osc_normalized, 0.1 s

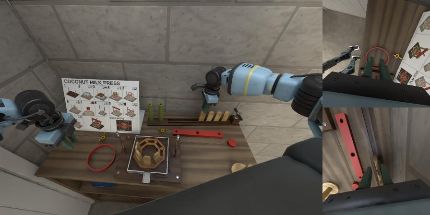R 545 -393 122, 0 0 -100, 96 -28 0, 26. L 479 252 171, -1 2 -100, 94 -35 -2, 18. Base. Head -16 45. Camera 145 -23 618, 68 -19 -71, -27 -96 0

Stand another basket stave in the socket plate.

[0.004, -0.002, -0.003, 0.000, 0.000, 0.000, 0.53, 0.000, 0.000, 0.000, 0.000, 0.000, 0.000, 0.68, 0.000, 0.000, 0.000, 0.000, 0.000]
